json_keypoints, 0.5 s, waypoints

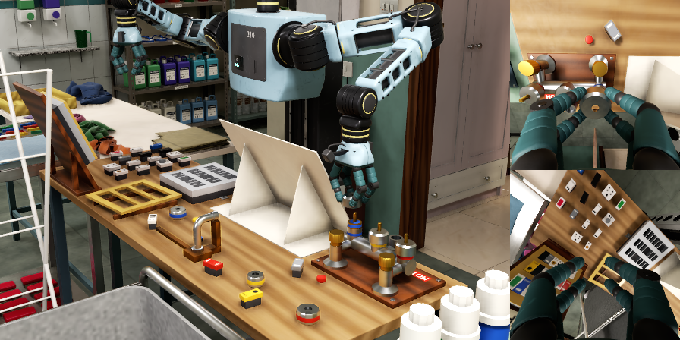R 320 -400 355, 0 0 -100, -71 71 0, 27, tips 19 -22 131, 19 22 131, -19 22 131, -19 -22 131. L 131 502 172, 1 0 -100, 10 -99 0, 24, tips 19 20 129, 19 -20 130, -19 -19 130, -19 20 130. Base. Camera 1011 1592 684, -47 -83 -31, -87 50 -1
{"right": {"points": [320.1, -400.2, 475.3, 336.4, -416.6, 355.2, 302.9, -383.3, 355.4], "thumb": [18.6, -21.7, 131.2], "index": [18.6, 21.7, 131.3], "middle": [-18.6, 21.7, 131.3], "ring": [-18.6, -21.8, 131.3]}, "left": {"points": [130.1, 502.1, 292.0, 133.1, 480.2, 172.1, 128.5, 523.8, 172.0], "thumb": [18.5, 20.5, 129.5], "index": [18.6, -19.5, 130.2], "middle": [-18.6, -19.1, 130.2], "ring": [-18.6, 20.4, 130.2]}, "base": [0.0, 0.0, 0.000]}

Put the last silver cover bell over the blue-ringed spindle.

{"right": {"points": [320.5, -400.2, 475.2, 336.7, -416.6, 355.1, 303.2, -383.2, 355.3], "thumb": [18.6, -22.1, 131.3], "index": [18.6, 21.7, 131.4], "middle": [-18.6, 21.7, 131.4], "ring": [-18.6, -21.7, 131.4]}, "left": {"points": [112.0, 490.4, 274.7, 113.5, 476.0, 154.8, 110.5, 504.7, 154.7], "thumb": [18.2, 11.0, 126.5], "index": [18.6, -3.4, 124.0], "middle": [-18.6, -3.0, 124.0], "ring": [-18.6, 3.7, 123.9]}, "base": [0.3, 0.0, 0.000]}
